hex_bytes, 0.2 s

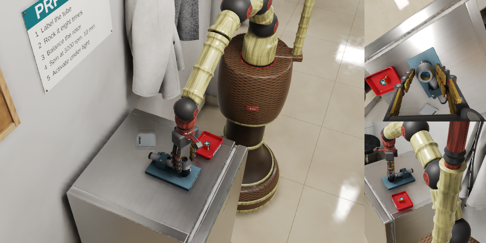R 28 1236 1035, 0 100 0, -79 0 -62, 61. Base. Camera 1336, 1 70 71, 100 -2 0

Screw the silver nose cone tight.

7FC8067FE8087F12CB89A800800800
